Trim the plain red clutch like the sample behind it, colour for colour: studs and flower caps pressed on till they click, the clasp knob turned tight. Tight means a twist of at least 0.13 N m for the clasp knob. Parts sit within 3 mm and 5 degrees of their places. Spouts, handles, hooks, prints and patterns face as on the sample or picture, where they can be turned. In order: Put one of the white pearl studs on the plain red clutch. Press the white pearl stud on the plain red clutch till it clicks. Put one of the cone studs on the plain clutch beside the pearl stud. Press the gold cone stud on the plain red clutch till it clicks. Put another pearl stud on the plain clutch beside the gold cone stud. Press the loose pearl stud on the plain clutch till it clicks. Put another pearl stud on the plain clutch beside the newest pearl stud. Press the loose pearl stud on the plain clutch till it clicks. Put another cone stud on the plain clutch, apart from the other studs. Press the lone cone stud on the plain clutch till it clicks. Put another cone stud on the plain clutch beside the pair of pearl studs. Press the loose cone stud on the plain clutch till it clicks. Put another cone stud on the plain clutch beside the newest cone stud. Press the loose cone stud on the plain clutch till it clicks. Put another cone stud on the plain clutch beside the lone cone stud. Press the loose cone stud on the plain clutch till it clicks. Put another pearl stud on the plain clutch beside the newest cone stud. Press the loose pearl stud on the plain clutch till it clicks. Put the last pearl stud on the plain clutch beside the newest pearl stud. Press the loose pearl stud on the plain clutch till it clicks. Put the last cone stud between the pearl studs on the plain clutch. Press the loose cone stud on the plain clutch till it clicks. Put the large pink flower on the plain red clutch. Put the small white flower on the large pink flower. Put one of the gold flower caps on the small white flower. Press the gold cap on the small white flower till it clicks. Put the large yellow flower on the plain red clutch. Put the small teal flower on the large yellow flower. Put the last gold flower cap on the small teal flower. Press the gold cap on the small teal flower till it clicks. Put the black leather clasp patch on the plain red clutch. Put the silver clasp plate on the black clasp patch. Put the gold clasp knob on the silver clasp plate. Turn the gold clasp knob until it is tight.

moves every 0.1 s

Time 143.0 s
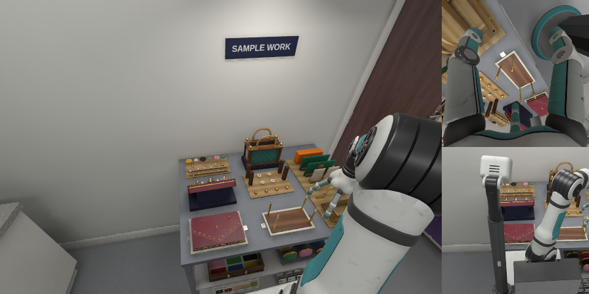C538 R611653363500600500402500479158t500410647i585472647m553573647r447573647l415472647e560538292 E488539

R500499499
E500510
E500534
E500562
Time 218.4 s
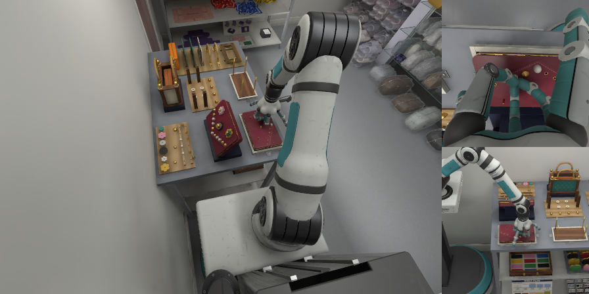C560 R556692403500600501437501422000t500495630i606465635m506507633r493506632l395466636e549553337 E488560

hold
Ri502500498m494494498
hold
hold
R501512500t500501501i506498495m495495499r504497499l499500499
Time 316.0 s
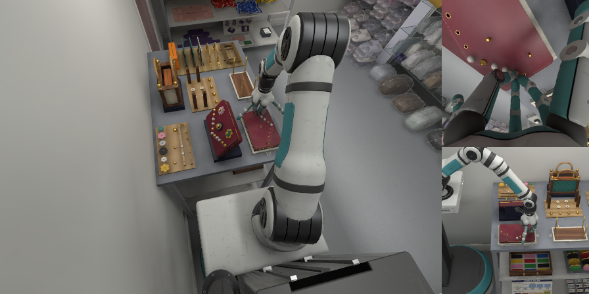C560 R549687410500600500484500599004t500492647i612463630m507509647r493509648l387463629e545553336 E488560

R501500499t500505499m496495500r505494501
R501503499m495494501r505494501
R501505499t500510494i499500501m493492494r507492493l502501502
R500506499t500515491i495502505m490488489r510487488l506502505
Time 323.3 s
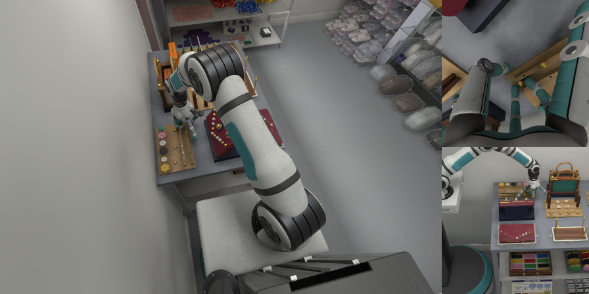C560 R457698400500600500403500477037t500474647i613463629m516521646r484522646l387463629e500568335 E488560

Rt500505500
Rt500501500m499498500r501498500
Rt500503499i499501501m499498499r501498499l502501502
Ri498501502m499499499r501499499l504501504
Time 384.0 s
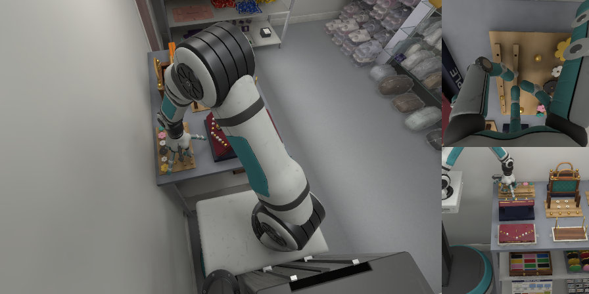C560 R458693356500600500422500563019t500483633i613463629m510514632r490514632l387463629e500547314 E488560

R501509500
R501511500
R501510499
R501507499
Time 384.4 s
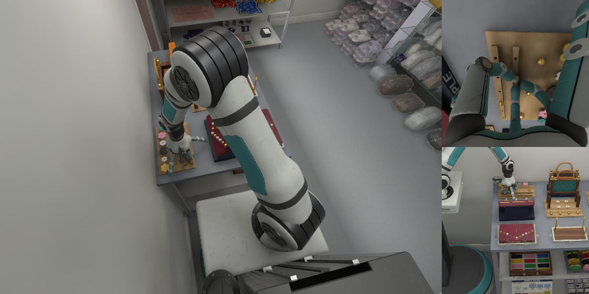C560 R458698356500600500422500563019t500483633i613463629m510514632r490514632l387463629e498550316 E488560

R501504499
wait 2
Rt500502500m499499500r501499500
Rt500505500m497496500r503496500
Rt500505500
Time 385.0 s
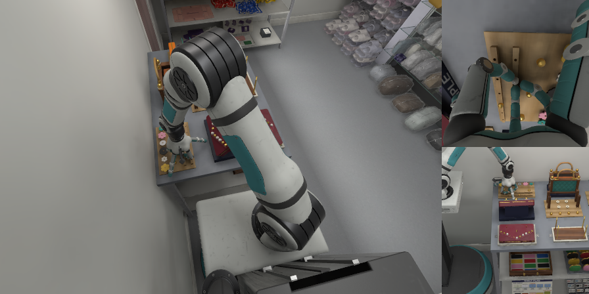C560 R458699356500600500422500563016t500485633i613463629m509513632r490513632l387463629e498551317 E488560

Rt500505500m497496500r503496500
Rt500505500m497496500r503496500
Rt500500499m498498500r503496500
Rt500502498i499500501m499499499r501499499l501500501
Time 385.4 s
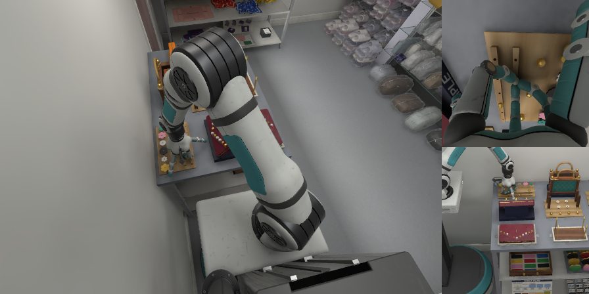C560 R458699356500600500422500563008t500488634i613463629m507510634r493510634l387463629e498551317 E488560

Rt500503497i495502504m499499497l504502504
Ri494502505m499499498l506502505
Ri494502505r501499498l506502505
Rt500502499i496501504l506502504
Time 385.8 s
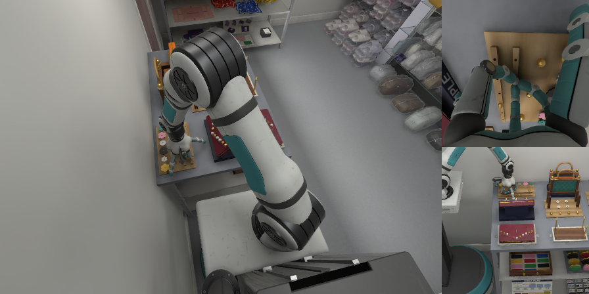C560 R458699356500600500422500563008t500489633i608465633m507510633r493510633l393465634e498551317 E488560

Ri496501503l505502504
Ri495502503
Ri498501501l502501502
R501497499i498501501
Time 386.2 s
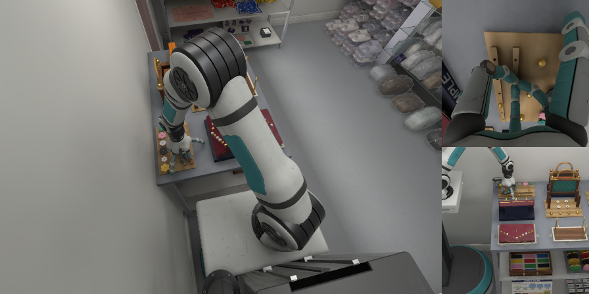C560 R458699356500600500422500563008t500488633i602467637m507510633r493510632l397467637e498551317 E488560

R501495499
R501493499
R501491500
R502484500
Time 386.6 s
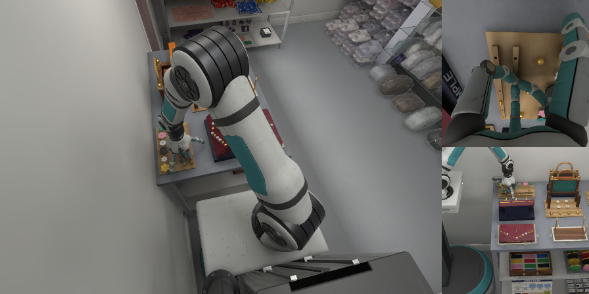C560 R458697356500600500422500563008t500488633i602467638m507510633r493510632l398467638e499549316 E488560

R503474500
R505461500500499500500
R509451501
R515448503500499500500
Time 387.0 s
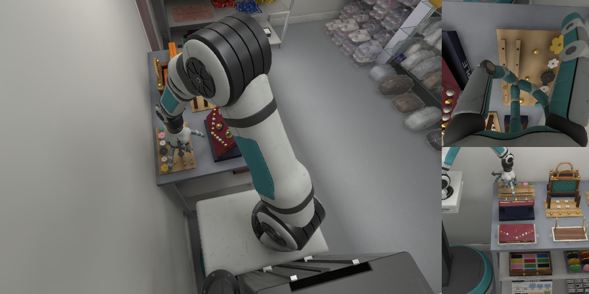C560 R460682356500600500422500562008t500488633i602467638m507510633r493510632l398467638e506541309 E488560

R521449504500499500500
R528453507500498500500
R535459508
R542466510
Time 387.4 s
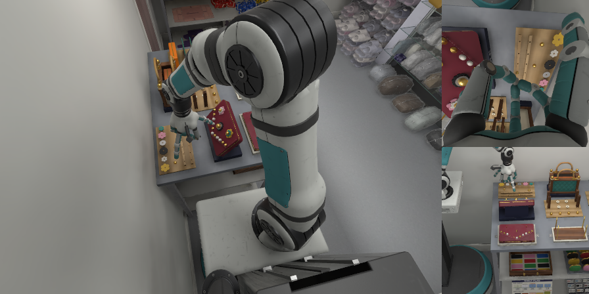C560 R471662360499600500421499561008t500488633i602467638m507510633r493510632l398467638e520532300 E488560

R547473511500499499500
R551481513
R553488513500499499500
R554494513
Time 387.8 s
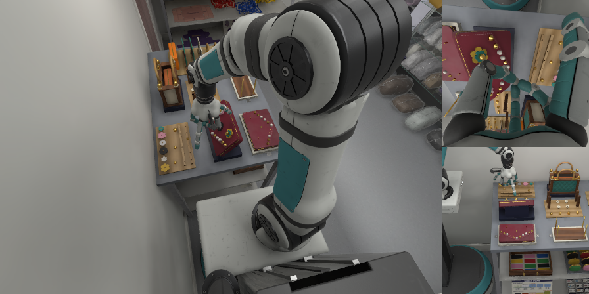C560 R491653365500600500420500560008t500488633i602467638m507510633r493510632l398467638e530528294 E488560

R554499513500498499500
R554504513
R554508512500499500500
R554511512500499500500
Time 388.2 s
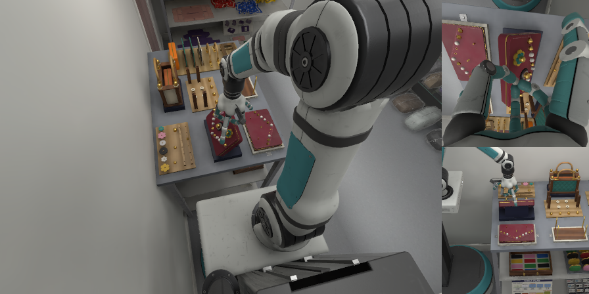C560 R514655371499600500419500558008t500488633i602467638m507510633r493510632l398467638e536528295 E488560

R553514513
R552517513501499499500
R550520513501499499500
R549524512500499499500
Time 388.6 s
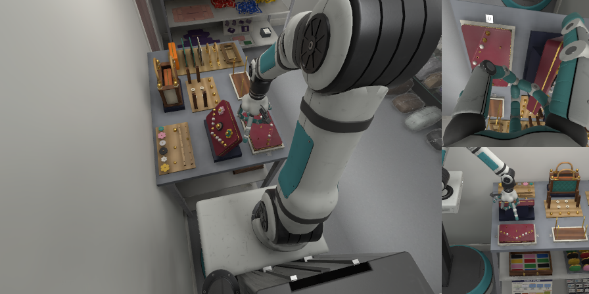C560 R536662376499600500418499557008t500488633i602467638m507510633r493510632l398467638e540530302 E488560

R548527511500499499500
R545531510501498499500
R541533510
R532534507
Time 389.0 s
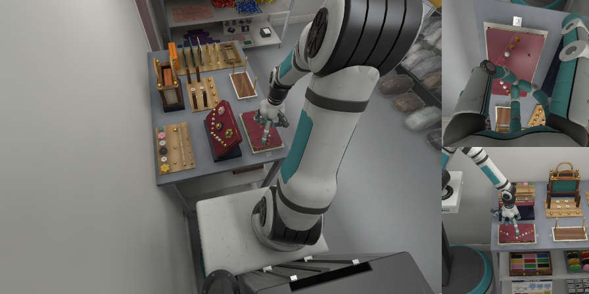C560 R555675381499600500416500555008t500488633i602467638m507510633r493510632l398467638e547536314 E488560

R522531505
R511523502500499499500
R505514501
R501506500
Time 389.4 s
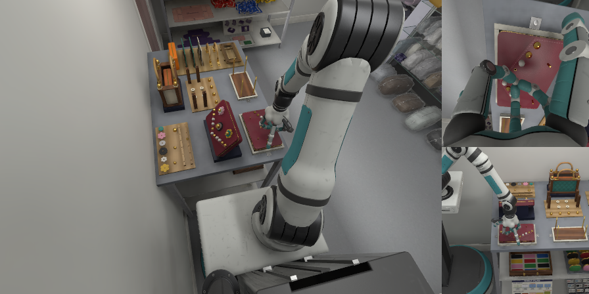C560 R561685383500600500416500554008t500488633i602467638m507510633r493510632l398467638e550541322 E488560

R500502499
hold
R500500499
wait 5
R500500498
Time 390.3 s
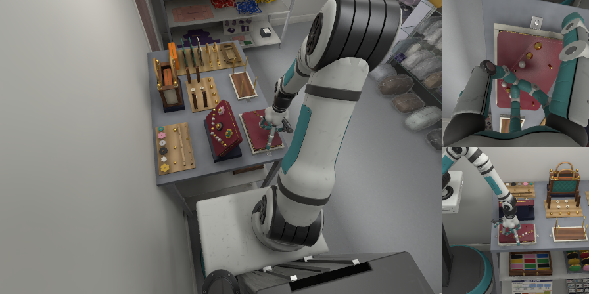C560 R561686383500600500416500554008t500488633i602467638m507510633r493510632l398467638e550541323 E488560

hold
hold
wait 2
Rt500502498r501500500l501500500
hold
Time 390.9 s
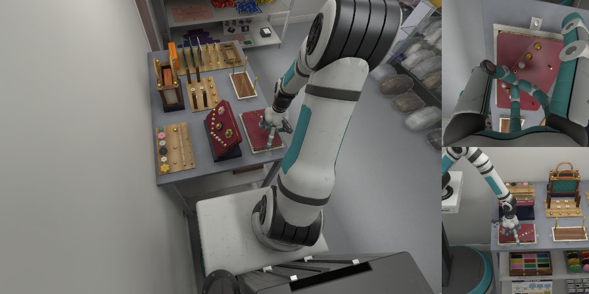C560 R561686383500600500416500554009t500488633i602467638m507510633r493510632l398467638e550541323 E488560

hold
R500504499
R500509499
R500511499
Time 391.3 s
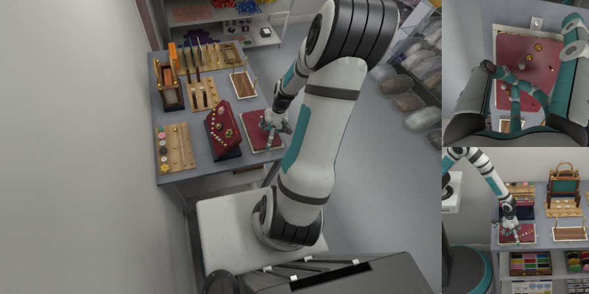C560 R561688383500600500416500554009t500489632i602467638m507510633r493511633l399467638e550542324 E488560

R501509500
R501506499
R500504499r502499499
hold
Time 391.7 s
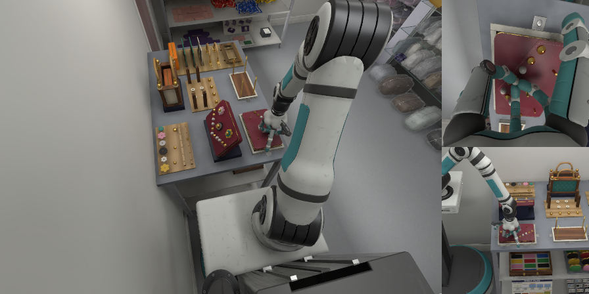C560 R561691383500600500416500554009t500489632i602467638m507510633r493511633l399467638e551544326 E488560

hold
hold
R501500499
R501502499
R501502499
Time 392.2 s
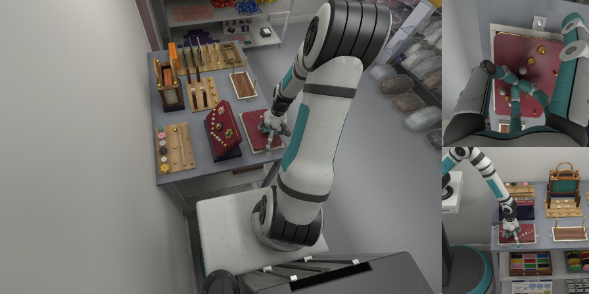C560 R561692383500600500416500554009t500489632i602467638m507510633r493511633l399467638e551544327 E488560

R500502499
hold
Rt500502499m499498498r501498498
hold
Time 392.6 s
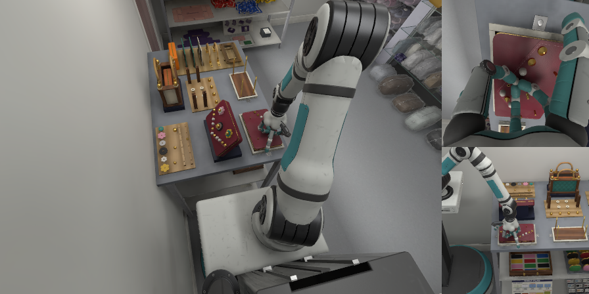C560 R561693383500600500416500554009t500489632i602467638m507510633r493511633l399467638e551545327 E488560

hold
R501500499
R500501499t500501499m499499499r501499499
R500501499t500501500m500499500r500499500
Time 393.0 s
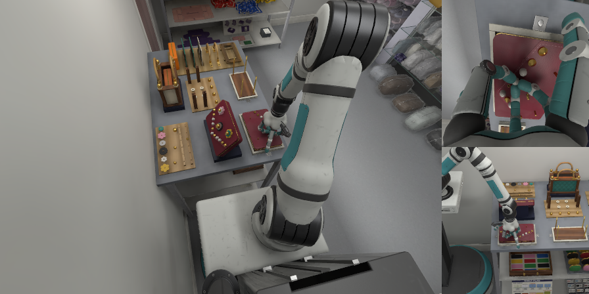C560 R561693383500600500416500554008t500488633i602467638m507510632r493510632l399467638e551545327 E488560

Rt500499500m500501500r500501500
Rm501501500r500501500
Rr499501500
Rt500499500m501501500r499501500
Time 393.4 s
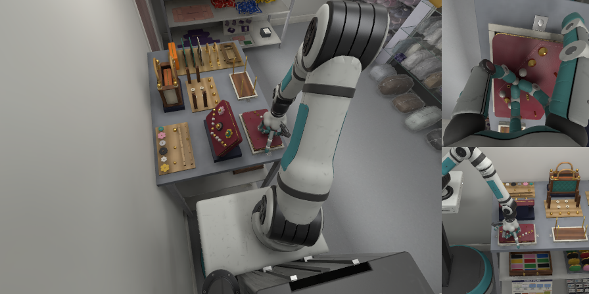C560 R561693383500600500416500554011t500487633i602467638m508511632r492511633l399467638e551545328 E488560

Rt500497500m502503500r498503500
Rt500496500
Rt500496500i505498496l494498496
Ri507498495r499501500l492497495
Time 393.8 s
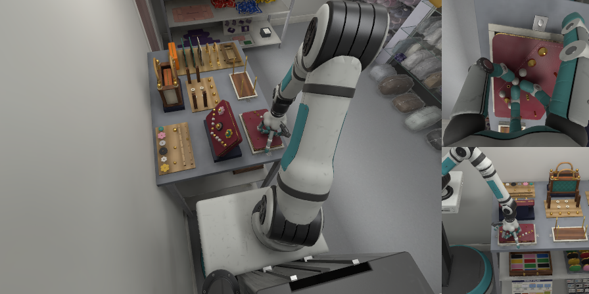C560 R561693383500600500416500554017t500484633i602467637m510513632r490514633l398467637e551545328 E488560

Ri509497493l492497494
Ri507498495l494498495
hold
Ri502499498l497499497
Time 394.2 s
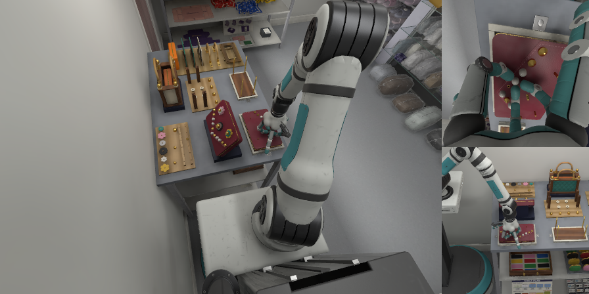C560 R561693383500600500416500554019t500482633i612464630m510514632r490514632l389464631e551545328 E488560

hold
hold
R500497499i503499497
R500494499
